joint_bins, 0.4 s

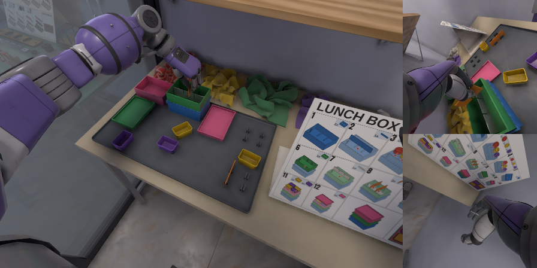R joints -12 147 23 132 114 -78 71, 261 -272 281, -79 -26 -55, 60 -48 -64, 46, tips 15 16 124, 21 78 125, 4 78 125, -12 79 122. L joints 77 44 -49 63 99 -75 -92, 582 267 142, 26 -1 -97, 3 100 -1, 0, tips 15 -41 124, 23 -54 125, 6 -53 126, -10 -43 56. Torso joints 468. Base. Head 24 54. Camera 136 30 566, 54 24 -81, 41 -91 0

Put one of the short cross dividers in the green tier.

128 128 128 128 128 128 128 122 128 128 128 128 128 128 128 128 128 128 128 128 140 108 132 71 145 97 89 0 128 128 128 128 128 128 128 128 128 128 128 128 128 128 128 128 128 128
